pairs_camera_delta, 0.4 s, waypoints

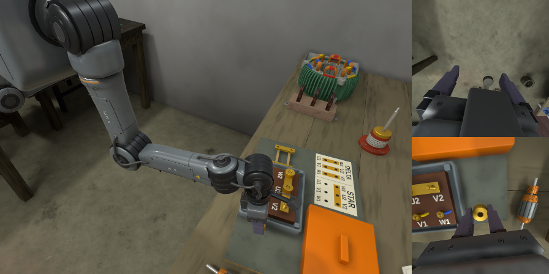R 152 246 701, 15 79 60, -28 61 -74, 32. L -496 -205 1185, -4 75 66, 78 44 -44, 94. Base. Camera 1665, 4 -75 -66

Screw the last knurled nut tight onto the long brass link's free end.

R: position x=+70 y=-38 z=+42 rotation rx=-1.9 ry=-28.2 rz=-19.5 grip=-5 | L: position x=+1 y=+0 z=+0 rotation rx=+0.0 ry=+0.0 rz=+0.0 | base forward=+0 left=+0 turn_left=+0.0
